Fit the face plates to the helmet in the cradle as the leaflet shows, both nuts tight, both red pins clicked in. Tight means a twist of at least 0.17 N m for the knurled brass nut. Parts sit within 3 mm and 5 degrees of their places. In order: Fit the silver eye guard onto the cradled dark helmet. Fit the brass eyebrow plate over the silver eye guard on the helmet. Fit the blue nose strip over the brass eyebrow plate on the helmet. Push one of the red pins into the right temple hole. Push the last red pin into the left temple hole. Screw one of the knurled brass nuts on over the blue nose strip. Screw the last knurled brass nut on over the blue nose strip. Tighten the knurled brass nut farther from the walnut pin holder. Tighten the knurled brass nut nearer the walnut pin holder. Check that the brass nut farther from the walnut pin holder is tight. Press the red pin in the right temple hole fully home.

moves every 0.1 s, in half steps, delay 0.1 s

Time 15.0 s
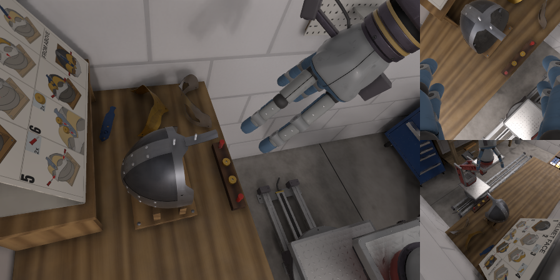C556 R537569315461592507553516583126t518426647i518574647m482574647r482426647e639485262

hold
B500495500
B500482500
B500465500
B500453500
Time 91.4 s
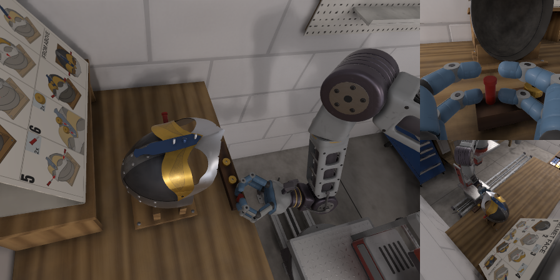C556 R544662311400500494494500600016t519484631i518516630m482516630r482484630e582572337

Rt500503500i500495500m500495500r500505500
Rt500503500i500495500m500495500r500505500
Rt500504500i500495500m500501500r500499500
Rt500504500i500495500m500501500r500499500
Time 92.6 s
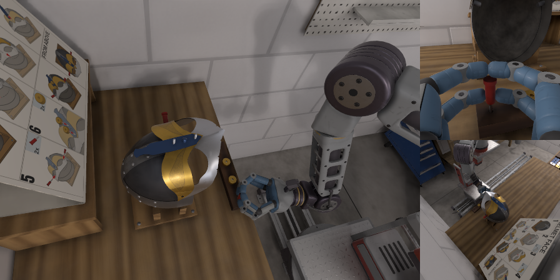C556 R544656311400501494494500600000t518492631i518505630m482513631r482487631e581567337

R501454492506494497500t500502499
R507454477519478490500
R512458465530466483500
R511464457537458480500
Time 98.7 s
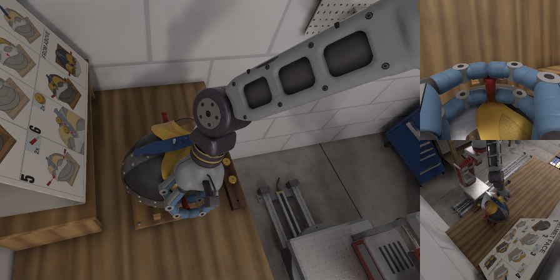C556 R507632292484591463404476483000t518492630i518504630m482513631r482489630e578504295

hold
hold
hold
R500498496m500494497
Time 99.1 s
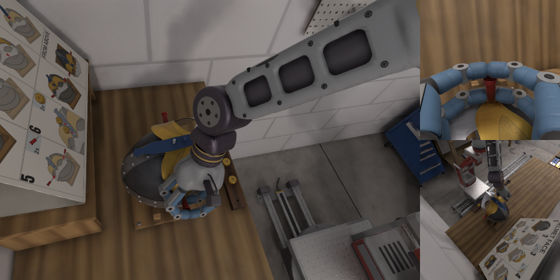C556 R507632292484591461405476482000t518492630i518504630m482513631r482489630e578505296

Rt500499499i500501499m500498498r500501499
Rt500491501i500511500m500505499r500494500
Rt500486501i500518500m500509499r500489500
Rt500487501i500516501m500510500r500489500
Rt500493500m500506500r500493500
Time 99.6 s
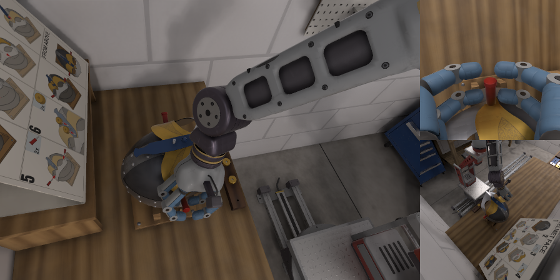C556 R507632291484591461405476482024t518479631i518519630m482520630r482480630e578504295

Rt500498499
hold
hold
Rm500500501
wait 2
R502498500
R503482506
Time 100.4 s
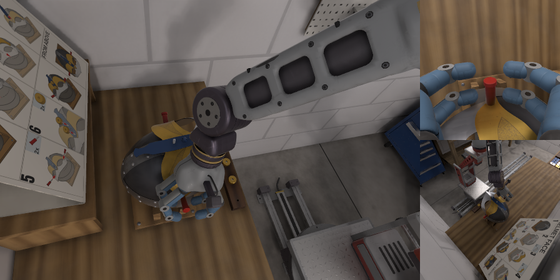C556 R507632291484591461405476482029t518477630i518523631m482523631r482477630e578504295

R507464511
R508454515
R508458513
R507474509
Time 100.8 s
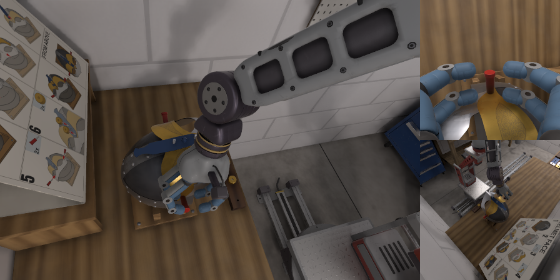C556 R509624294484591461405475482029t518477630i518523631m482523631r482477630e582499296

hold
hold
R500500500
R500496500
R500484500
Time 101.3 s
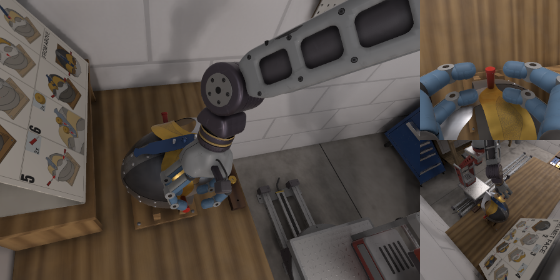C556 R509622294484591461405476482029t518477630i518523631m482523631r482477630e583498296

R500466500
R500452500
R498444500
R500446500
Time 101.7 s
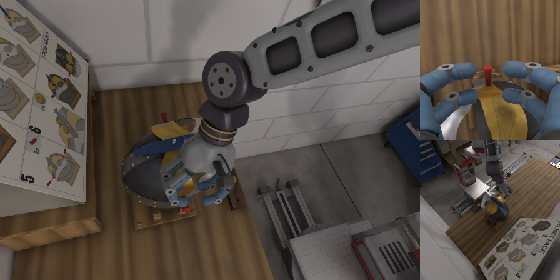C556 R509615294484591461405476482029t518477630i518523631m482523631r482477630e586494294

R500456500
R500474500
hold
hold
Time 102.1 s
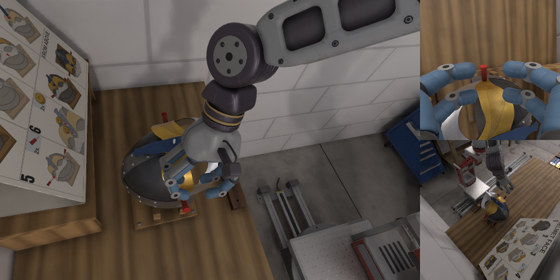C556 R509607294484591461405476482029t518477630i518523631m482523631r482477630e589491293

hold
B500497500
B500489500
B500483500
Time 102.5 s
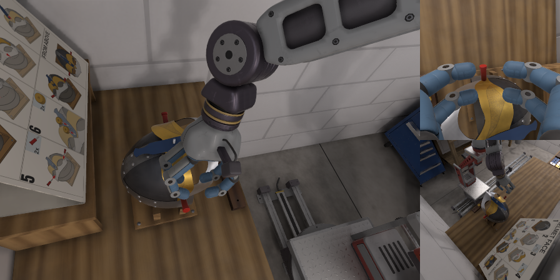C556 R508607296484591461405476482029t518477630i518523631m482523631r482477630e588491295

B500485500
hold
hold
hold
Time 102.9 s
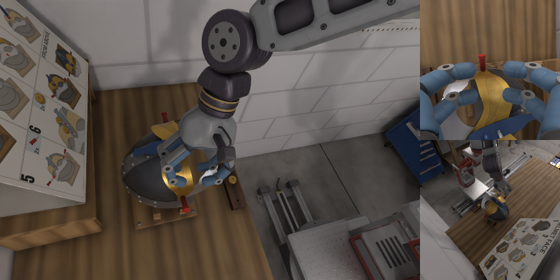C556 R507607299484591461405476482029t518477630i518523631m482523631r482477630e587491299

Rt500498502i500502502m500502502r500498502 B500499500
Rt500488511i500513510m500513510r500488511
Rt500471516i500531516m500531516r500469517
Rt500462513i500539513m500538513r500462513
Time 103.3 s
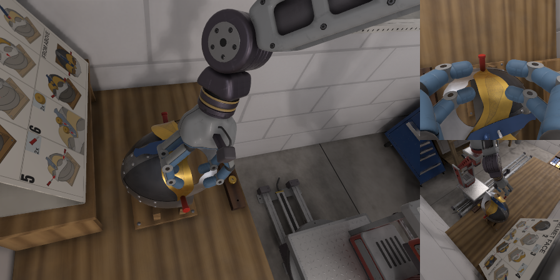C556 R507607300484591461405476482058t518463642i518537642m482537642r482462642e587491299

Rt500463504i500533505m500532505r500468505
Ri500522499m500522499r500478499
hold
Rr500495499
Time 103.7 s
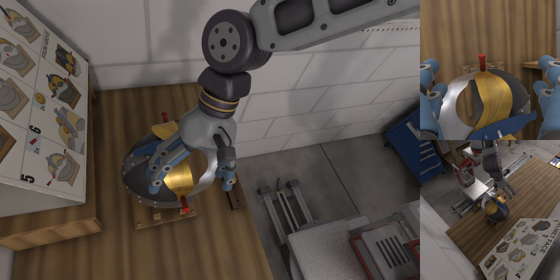C556 R507607300484591461405476482126t518427646i518572647m482572647r482428647e587491299

Ri500502500m500502500
hold
R506496501497510496500t500508500i500495500m500495500r500504500
R514490502491528489500t500512500i500491500m500491500r500507500
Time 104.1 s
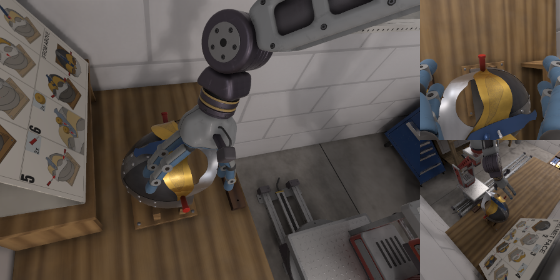C556 R508607300484591461404477484126t518428646i518572647m482573647r482428647e587491299

R526482503486548480500t500512500i500489500m500490500r500510500
R534478504483562474500t500509500i500490500m500490500r500510500
R537478507480570469500t500506500i500490500m500490500r500510500
R539482509478574467500t500504500i500490500m500489500r500510500
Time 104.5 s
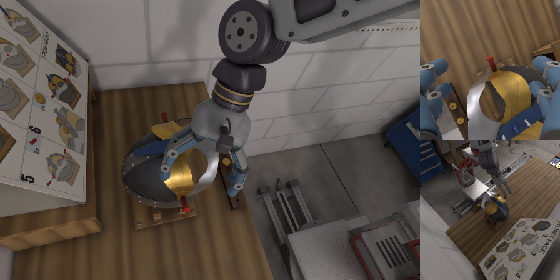C556 R514603301483589457404494526100t518442647i518559647m482559647r482440647e593486300

R541486511478576467500t500504500i500489500m500489500r500511500
R541490513478576465500t500505500i500489500m500489500r500511500
R540496517478576465500t500507500i500489500m500489500r500511500
R538502519476574465500t500508500i500489500m500489500r500511500
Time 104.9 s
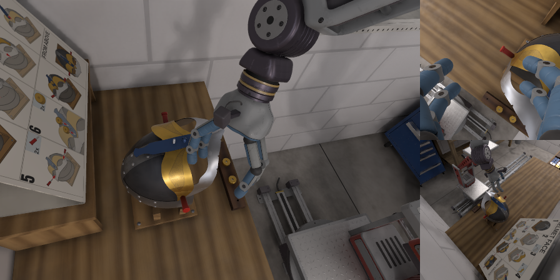C556 R522601303480586454433522571081t518449647i518545647m482546647r482454647e598482302

R540506523476574465500t500508500i500488500m500489500r500512500
R537512525476574465500t500508500i500488500m500488500r500512500
R537518525476574463500t500508500i500488500m500488500r500512500
R535524526476574463500t500509500i500495500m500495500r500505500
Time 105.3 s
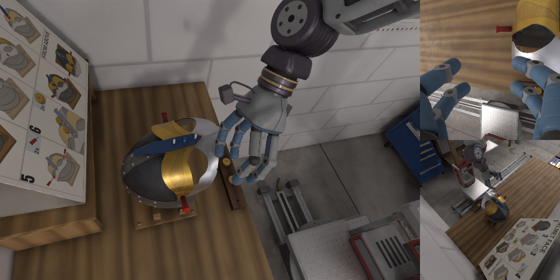C556 R530603308476584451486547587056t518459647i518531647m482532647r482468647e602481306

R535530526474572463500t500510500i500496500m500495500r500505500
R533536528474572463500t500510500
R531542530474572463500t500502500i500495499m500495499r500505499
R527544529474572463500t500504499i500490498m500490498r500510498
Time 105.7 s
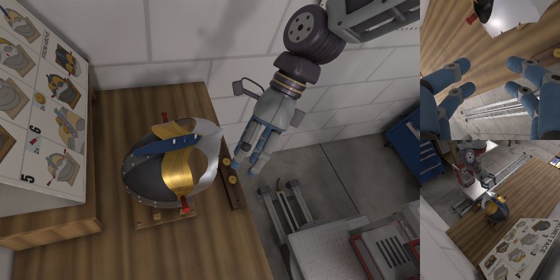C556 R536610313472582450542557570041t518470647i518527647m482527647r482473647e603484312

R527550529474572463500t500503500i500499500m500501500r500501500
R523556529474572463500t500503500i500499500m500499500r500501500
R521564529472572462500i500505501m500505501r500496501
R517568528472572462500
